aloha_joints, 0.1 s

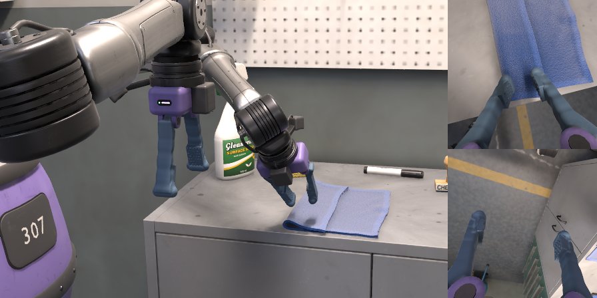R joints 101 5 -82 97 -78 97 -86, 373 50 221, 0 0 -100, 0 100 0, 100. L joints 95 68 -112 117 -127 94 147, 442 454 62, 19 56 -81, 98 -2 22, 26. Torso joints 243. Camera 709 -754 485, -31 91 -26, 95 32 -3
[1.655, 1.186, -1.959, 2.049, -2.217, 1.635, 2.558, 0.26, 1.762, 0.084, -1.434, 1.693, -1.362, 1.696, -1.506, 1.00, 0.243]

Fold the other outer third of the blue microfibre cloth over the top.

[1.656, 1.039, -1.936, 1.803, -2.097, 1.626, 2.393, 0.29, 1.762, 0.084, -1.433, 1.692, -1.361, 1.697, -1.506, 1.00, 0.243]
